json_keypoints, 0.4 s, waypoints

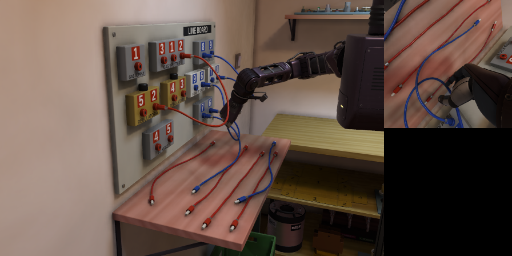R 443 -360 156, 18 -76 -62, 42 63 -65, 13, tips 13 21 105, 13 57 106, 5 36 62, -8 34 55, -18 33 50. Base. Camera 298 962 547, 21 -93 -30, -98 -22 0
{"arm": {"points": [420.7, -268.5, 230.8, 435.8, -370.5, 167.2, 449.8, -349.7, 145.8], "thumb": [12.9, 21.1, 104.7], "index": [13.0, 57.0, 105.5], "middle": [5.1, 36.3, 62.2], "ring": [-8.3, 33.8, 55.3], "little": [-17.9, 32.6, 50.2]}, "base": [0.0, 0.0, 0.000]}

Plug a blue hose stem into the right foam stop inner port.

{"arm": {"points": [381.3, -210.6, 226.9, 375.9, -285.9, 132.3, 398.4, -266.0, 120.6], "thumb": [12.7, 21.2, 104.4], "index": [12.9, 56.9, 105.5], "middle": [5.0, 36.2, 62.3], "ring": [-8.3, 33.7, 55.4], "little": [-17.3, 32.7, 49.7]}, "base": [0.2, -0.1, 0.001]}
